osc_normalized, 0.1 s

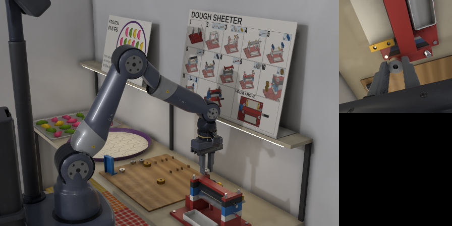R 529 -20 966, 0 0 -100, -99 -16 0, 24. Base. Camera -226 -1352 1669, 40 87 -31, 91 -42 0

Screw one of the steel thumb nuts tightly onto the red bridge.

[0.000, 0.000, 0.000, -0.006, 0.001, -0.349, 0.73, 0.000, 0.000, 0.000]
